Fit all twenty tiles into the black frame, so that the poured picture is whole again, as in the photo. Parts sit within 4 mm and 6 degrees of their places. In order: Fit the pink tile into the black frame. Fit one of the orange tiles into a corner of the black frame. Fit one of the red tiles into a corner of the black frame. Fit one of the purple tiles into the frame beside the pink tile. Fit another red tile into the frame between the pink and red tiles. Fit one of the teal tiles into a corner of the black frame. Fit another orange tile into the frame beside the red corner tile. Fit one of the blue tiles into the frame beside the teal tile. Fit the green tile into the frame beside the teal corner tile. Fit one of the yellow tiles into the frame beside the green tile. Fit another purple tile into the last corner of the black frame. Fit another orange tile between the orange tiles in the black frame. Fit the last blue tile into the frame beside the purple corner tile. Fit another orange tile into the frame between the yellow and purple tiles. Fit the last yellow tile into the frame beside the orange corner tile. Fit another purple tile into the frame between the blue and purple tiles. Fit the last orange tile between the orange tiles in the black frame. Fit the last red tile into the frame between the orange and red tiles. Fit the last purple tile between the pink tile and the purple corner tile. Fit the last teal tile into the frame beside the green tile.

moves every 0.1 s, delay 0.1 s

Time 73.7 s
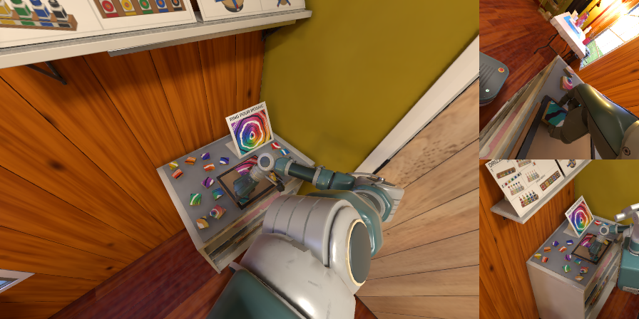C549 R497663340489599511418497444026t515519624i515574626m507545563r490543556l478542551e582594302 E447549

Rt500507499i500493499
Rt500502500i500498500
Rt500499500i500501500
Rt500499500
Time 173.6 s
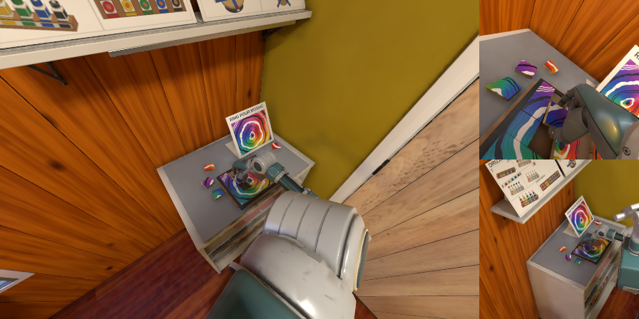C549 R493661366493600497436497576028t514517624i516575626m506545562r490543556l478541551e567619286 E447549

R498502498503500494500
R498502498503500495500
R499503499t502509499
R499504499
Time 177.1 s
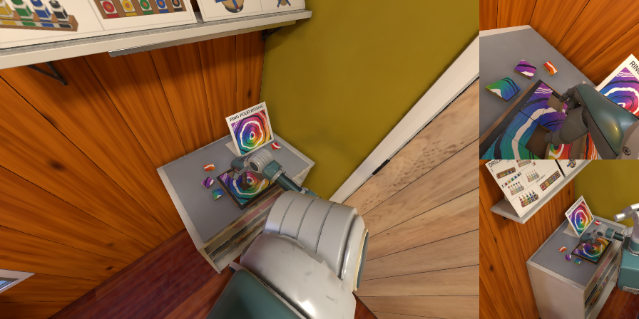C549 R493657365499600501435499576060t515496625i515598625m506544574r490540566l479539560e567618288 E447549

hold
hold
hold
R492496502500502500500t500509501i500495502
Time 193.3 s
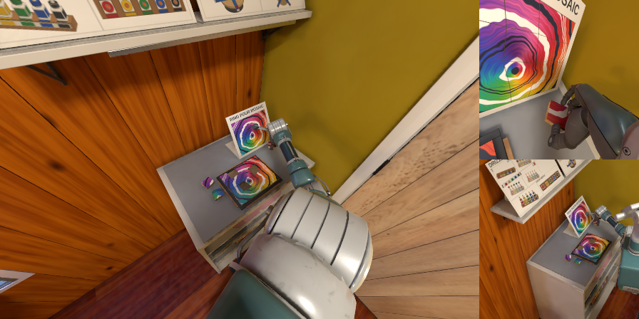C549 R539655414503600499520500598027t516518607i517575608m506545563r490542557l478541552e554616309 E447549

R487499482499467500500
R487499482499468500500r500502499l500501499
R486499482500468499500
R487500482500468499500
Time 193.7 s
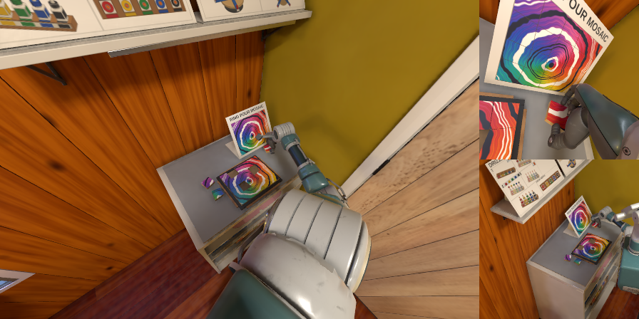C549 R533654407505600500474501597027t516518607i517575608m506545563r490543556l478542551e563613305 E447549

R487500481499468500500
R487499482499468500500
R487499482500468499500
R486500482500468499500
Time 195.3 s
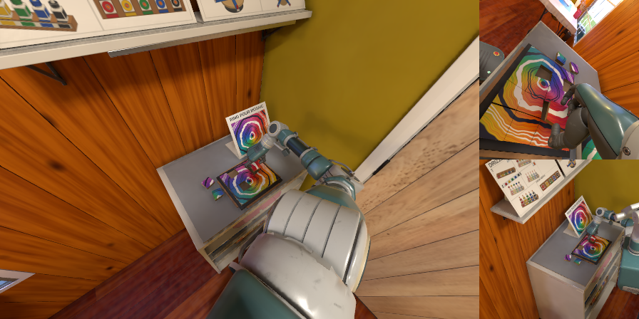C549 R513659381500599512412505452027t516518607i517575608m506545563r490543555l478542551e566600317 E447549

R499505497500487500500
hold
hold
hold
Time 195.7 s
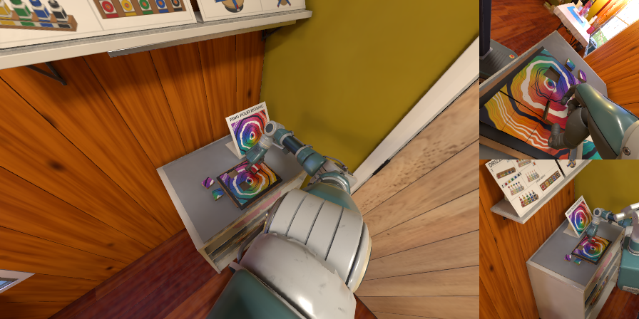C549 R513660381498599511418505443027t516518607i517575608m506545563r490543555l478542551e564600319 E447549

R500499499499500499500
R499499499496500497500
R499498499494500495500
R499498499493500494500
R500499499493500494500
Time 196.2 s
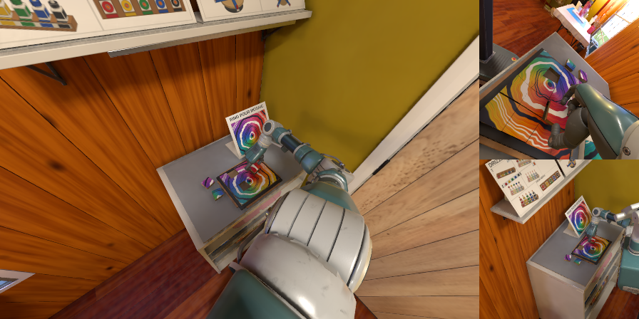C549 R513660381503600505419506442027t516518607i517575608m506545563r490543555l478542551e561599323 E447549

R500499499492500494500
R500499499494500496500
hold
R500501498
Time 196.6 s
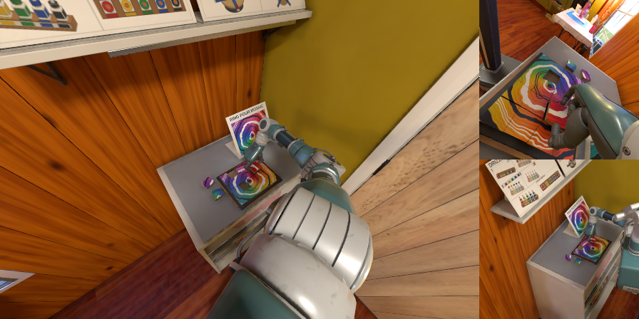C549 R513660380510599496419506442027t516518607i517575608m506545563r490543555l478542551e557598326 E447549

R500503498
R500503497
R500501496
R499499496
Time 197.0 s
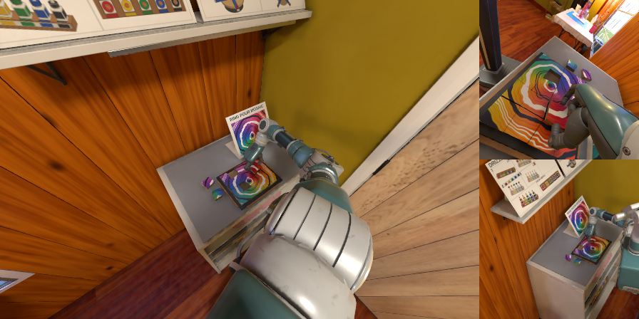C549 R513661380510599496419506442027t516518607i517575608m506545563r490543555l478542551e557598326 E447549

R499499495
hold
R501500497
R500501498
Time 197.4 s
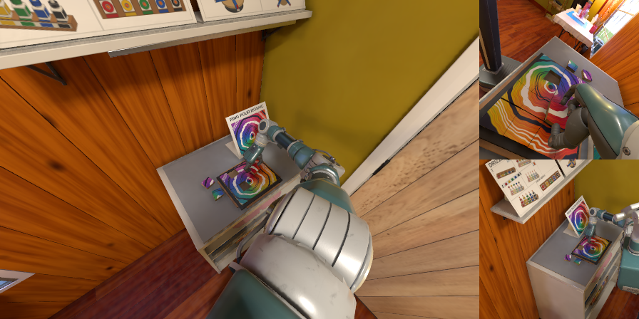C549 R513662379510599496419506442027t516518607i517575608m506545563r490543555l478542551e557598325 E447549

R500503498
R500503499498500499500
R501503499495500499500
R500499498501500500500
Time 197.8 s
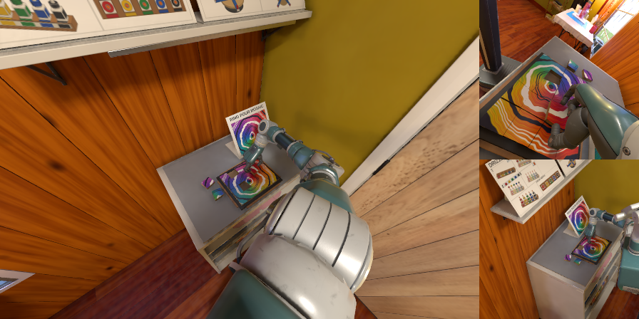C549 R513662379510599494419505441027t516518607i517575607m506545563r490543555l478542551e555599327 E447549

R500498498
hold
hold
hold
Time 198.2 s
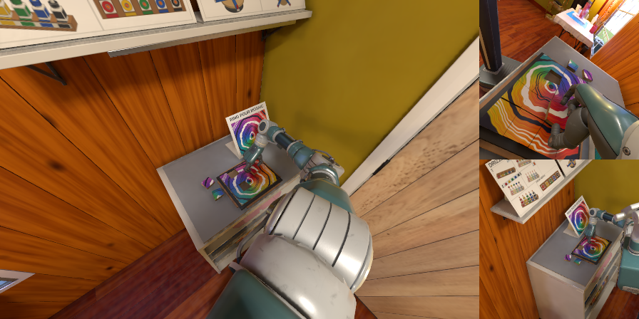C549 R513662379510599496419506442027t516518607i517575608m506545563r490543555l478542551e557599326 E447549

hold
R500497498
R500496498
R500495498
R500495498
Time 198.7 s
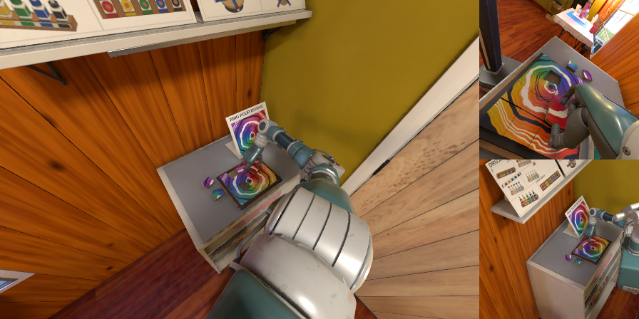C549 R513661379510599496419506442027t516518607i517575608m506545563r490543555l478542551e557598325 E447549

hold
hold
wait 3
R500499499
hold
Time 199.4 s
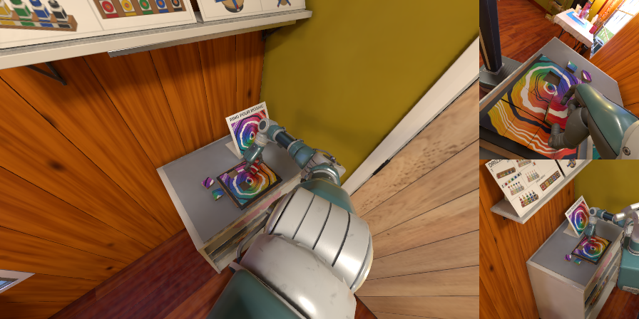C549 R512661379510599496419506442027t516518607i517575608m506545563r490543555l478542551e557598326 E447549

hold
hold
R501499499499500499500
R501499499497501496500
R502499500495501494500
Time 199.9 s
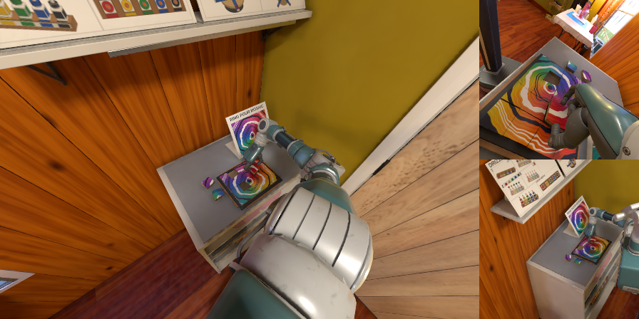C549 R513661379511599494419506441027t516518607i517575608m506545563r490543555l478542551e556598327 E447549

R502498500494501492500
R501498500496501494500
R501499499498500497500
R501502498
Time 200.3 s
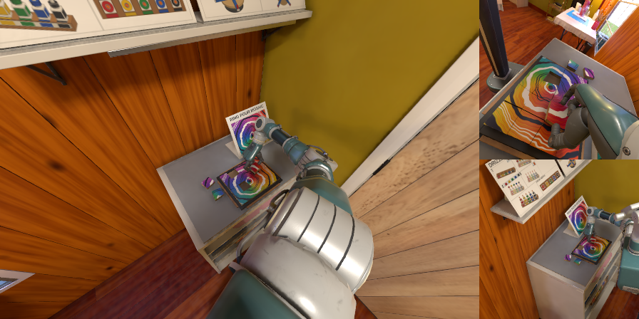C549 R514660380520597488419509442027t516518607i517575608m506545563r490543555l478542551e552597329 E447549

R501504498
R499503498
R498501498
R497499498
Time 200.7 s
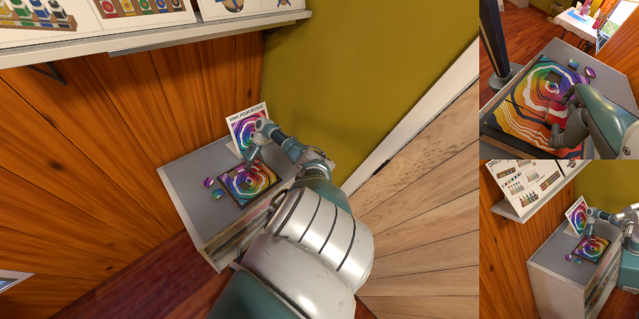C549 R514662380520597487419509442027t516518607i517575608m506545563r490543555l478542551e551598330 E447549

R497499499
R497499499
R499500498
R500500498
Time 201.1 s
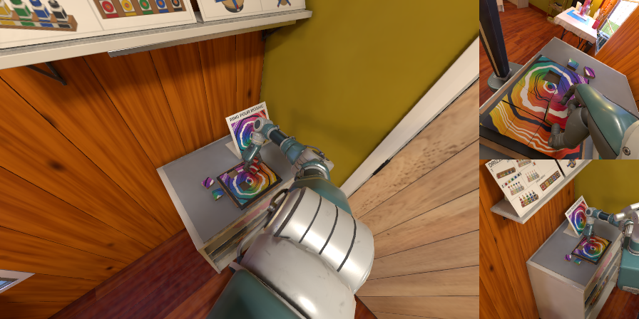C549 R512662380520597487419509442027t516518607i517575608m506545563r490543555l478542551e550598330 E447549

R501502498
R501503498500500502500
R501503498501500505500
R502502498502500507500
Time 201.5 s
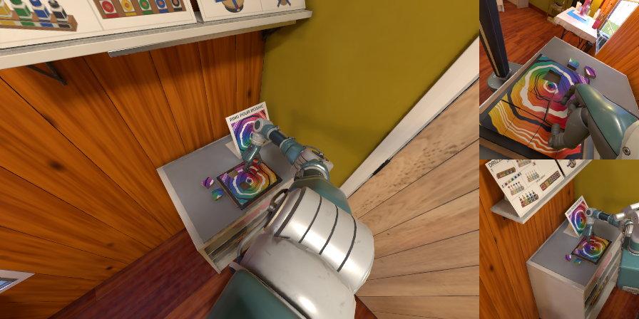C549 R512663380519597487419508442027t516518607i517575608m506545563r490543555l478542551e550598330 E447549

R502501498502500508500
R502502498501500507500
R501503498t501506498
R500503498
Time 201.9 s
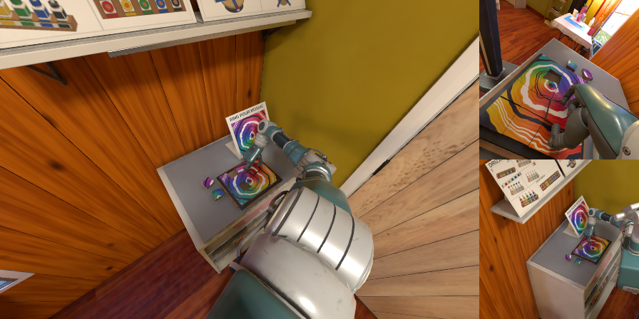C549 R513665380508599489419500442027t516518607i517575608m506545563r490543555l478542551e552600328 E447549

R499501498
hold
hold
hold
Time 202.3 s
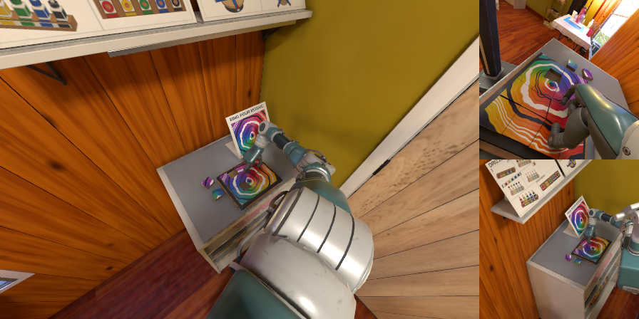C549 R513665380508599489419500442026t517519607i517576608m506545563r490543555l478542551e552600328 E447549

Rt500502499i500497499
Rt499500500i500499500
Rt499499500i500501500
Rt500498500i500502500
Rt500497501i500503500
Rt499495504i499505504m500499504r500498504l500498503
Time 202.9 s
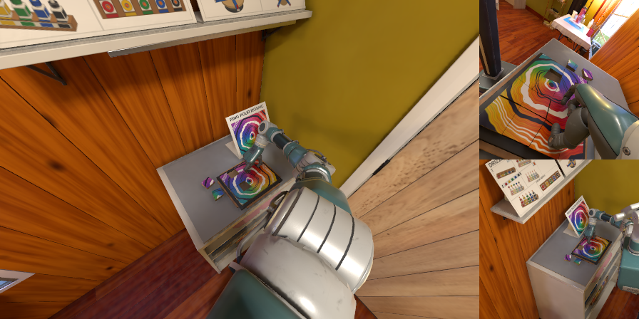C549 R513665380508599489419500442028t517518607i516577608m506545563r490543555l478542551e552600328 E447549

Rm500499506l500499503
Rt499496503i499503503m500500507r500498507l501497504
Rt499496502m500500506r500500504l501499505
Ri499503501m500500505r500500504l500500503
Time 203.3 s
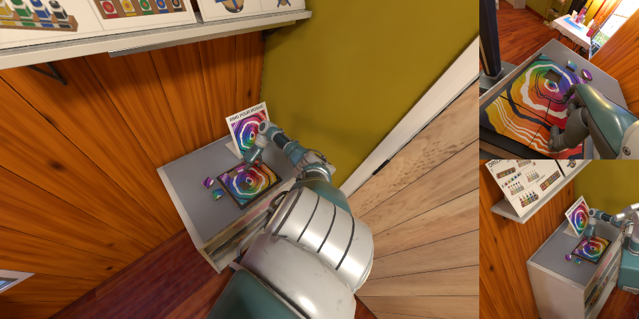C549 R512665380508599489419500442033t516514610i516579611m506544569r490541561l478540554e552600328 E447549

Rm500499504r500500502l500500503
R501501498t499497501r500500502
R501498498t498497501r500500502
R501493498i499502501l501500501
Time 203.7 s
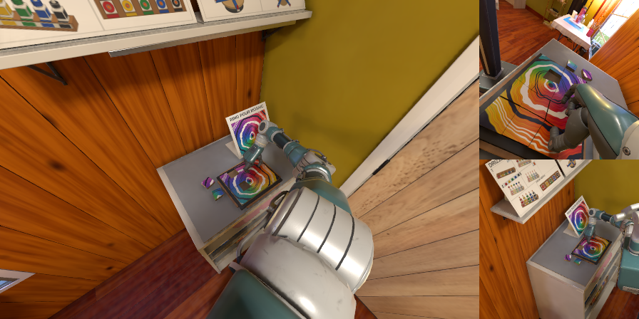C549 R513664380508599489419501442034t515513610i515581612m506543574r490541564l478539558e552600328 E447549

R498486497500504501500r500499501l501500501
R494479495501511501500t501500500i500499500r500499501
R483479491502519501500t501501499l500500501
R468482487503525501500t501502499
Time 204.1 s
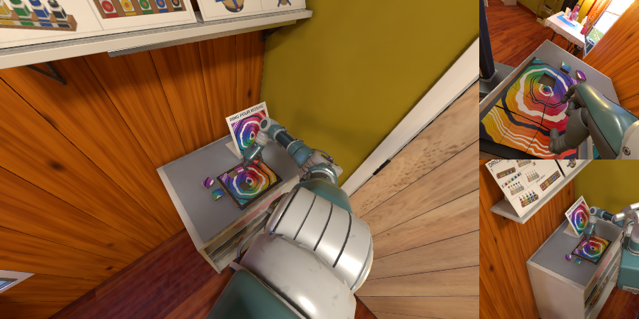C549 R509657379506599490411501454036t515511611i515582612m506543574r490540566l479539559e558599324 E447549

R454489483503529502500i500499499
R445494481503531502500
R442498479503532502500
R441500479504533501500
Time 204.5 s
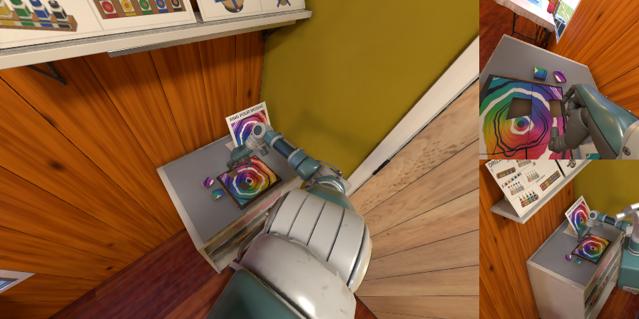C549 R488655372500600492400500495034t515513610i515581611m506543574r490540566l479539560e561606315 E447549

R441501479504533501500
R440502479504532501500
R444506481504531500500
R453513484504530499500e463535478
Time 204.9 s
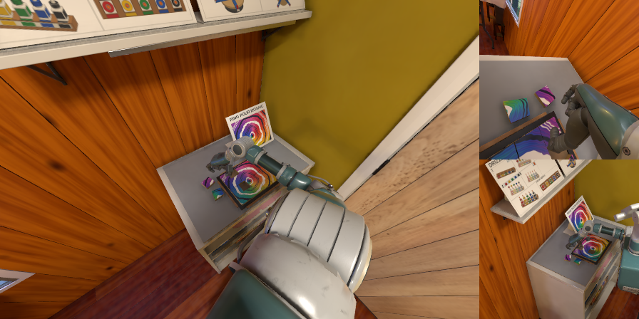C549 R465656364498600497408499540034t515513610i515581611m506543574r490540566l479539560e554617309 E447549

R466517488504526500500
R481518492503520500500
R493513496502512499500
R499507498501506499500
